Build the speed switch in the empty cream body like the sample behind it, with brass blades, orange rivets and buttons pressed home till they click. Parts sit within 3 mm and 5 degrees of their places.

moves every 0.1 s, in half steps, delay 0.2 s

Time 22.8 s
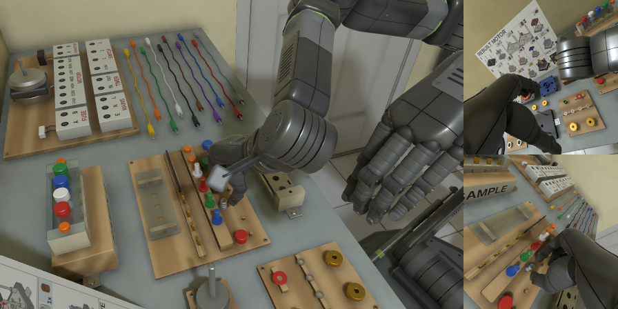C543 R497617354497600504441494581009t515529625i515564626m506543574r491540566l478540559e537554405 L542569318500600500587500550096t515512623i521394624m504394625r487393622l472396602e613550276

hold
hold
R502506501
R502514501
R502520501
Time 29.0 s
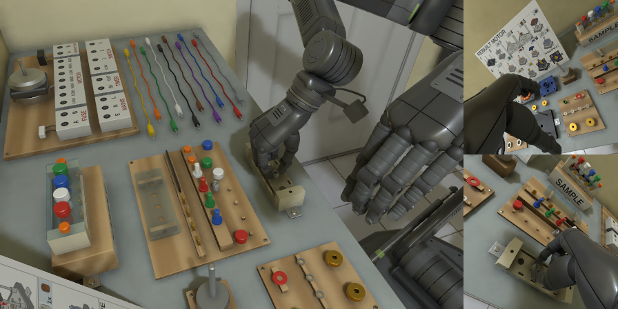C543 R520620370510599504406510466001t515534625i516557626m506543569r490541561l479540556e539555456 L541570318500600500587500550096t515512623i521394624m504394625r487393622l472396602e613551276

R509502501495500516500
R506500501498500508500t501505498l500501499
R503498499
hold
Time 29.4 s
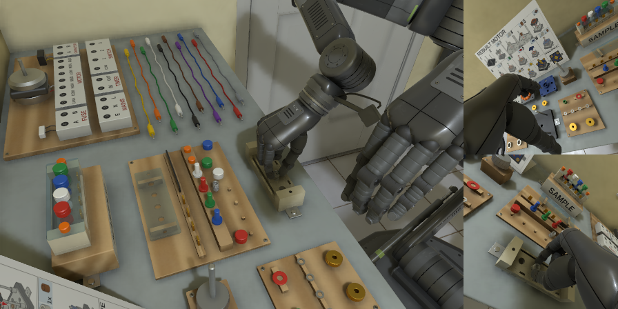C543 R520621371495600498406495466001t515534625i516557626m506543569r490541561l479540556e539557458 L542569318500600500587500550096t515512623i521394624m504394625r487393622l472396602e613551276

hold
Rt501504500i500496499
Rt500501500i500499500
Rt500499500i500501500
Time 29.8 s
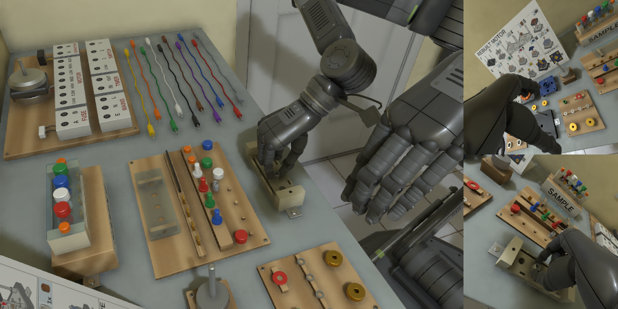C543 R520621371494600498406494466001t515534624i516557626m506543569r490541561l478541555e539557458 L541570318500600500587500550096t515512623i521394624m504394625r487393622l472396602e613551276

Ri500501500
Rt500498500i500502500
Rt500497500i500503500
Rt500495500i499506500m500500501r500500501l500500501
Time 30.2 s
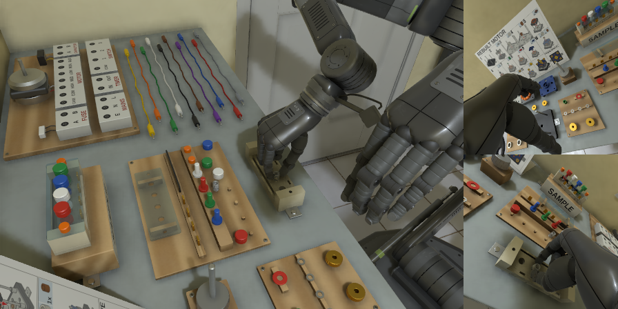C543 R520621371494600498406494466003t515533624i516559626m506543569r490541561l478541555e539557458 L542570318500600500587500550096t515512623i521394624m504394625r487393622l472396602e613551276

Rt500497500i499506499m500500502r500500502l500500502
Rt500499500i499504499m500499503r500499503
Rm500499503r500499503l500500502
R503496499m500500502r500500502
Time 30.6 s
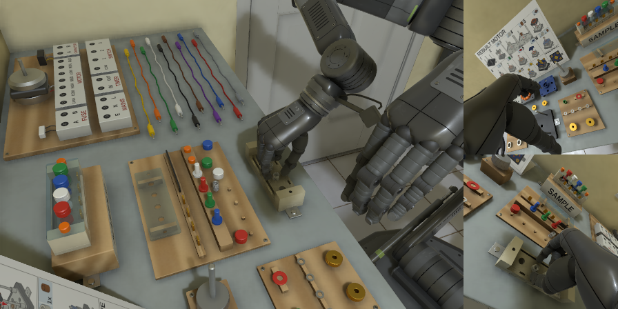C543 R520621371494600498406494466010t515529624i515564626m506543570r490541562l478540556e539557458 L542570318500600500587500550096t515512623i521394624m504394625r487393622l472396602e613551276

R503484499500502500500m500501502r500500502l500500501
R500474500500506500500i500499500l501499502
R492470498500516500500i500499500m500501502
R482476494500526500500m500500501e492480470
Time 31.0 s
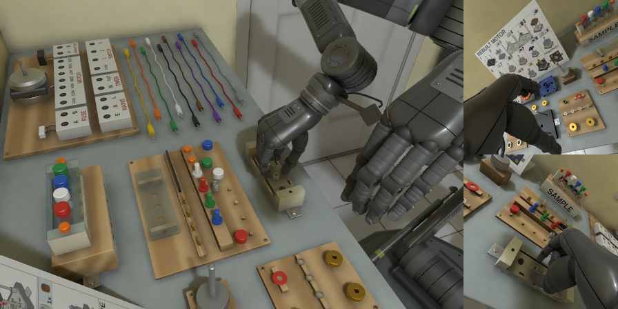C543 R520620371494600498406494467010t515529624i515565625m506543573r490540565l478540558e539557458 L541570318500600500587500550096t515512623i521394624m504394625r487393622l472396602e613551276

R474482494500536500500e491480457
R469486493502540501500
R469490493502542501500
R472494493500542500500
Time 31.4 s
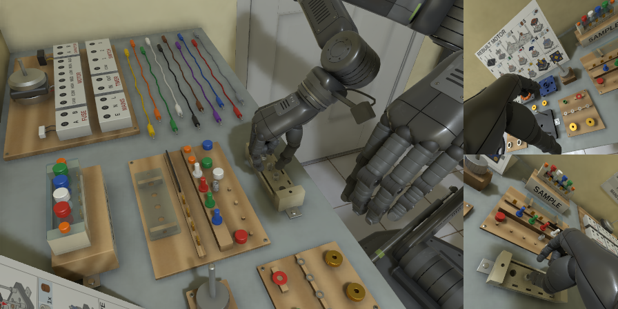C543 R516616370494600499401494485010t515529624i515564625m506543574r490540566l479539559e539553453 L542569318500600500587500550096t515512623i521394624m504394625r487393622l472396602e613551276

R474496494500544500500
R474496494500544500500
R474498494502544501500
R475498495502542501500
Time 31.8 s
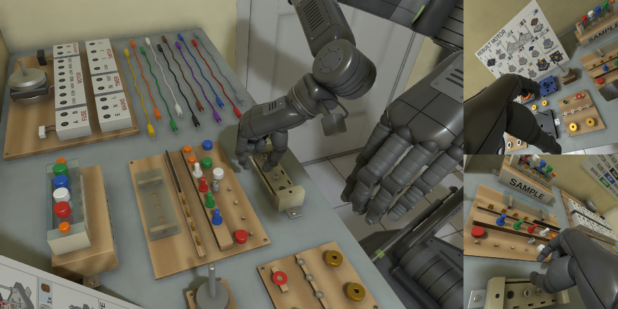C543 R510615369495600501401495515009t515529624i515564625m506543574r490540566l479539559e536552444 L541570318500600500587500550096t515512623i521394624m504394625r487393622l472396602e613550276

R475498495502542501500
R473498495499542502500
R473502495499542502500
R471502494500542500500
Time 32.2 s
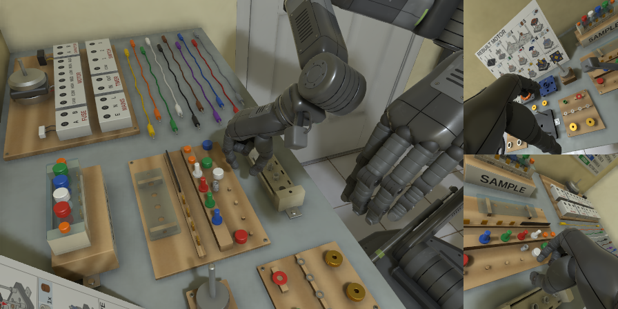C543 R505615368495600503410494542009t515529624i515564625m506543574r490540566l479539559e535552434 L542570318500600500587500550096t515512623i521394624m504394625r487393622l472396602e613550276

R472502493500542500500
R471504494500542500500e499508446
R471506494502538501500e503500444
R473506495502532501500e506494450
